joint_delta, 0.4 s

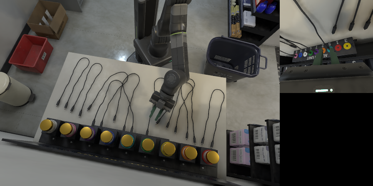R joints 22 24 92 -48 35 70, 548 -346 82, 37 -61 -70, 86 52 0, 21. Torso joints 255. Base. Camera 662 -495 882, -30 17 -94, 47 88 1

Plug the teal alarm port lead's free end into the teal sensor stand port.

R425503503460595637500 B500500500
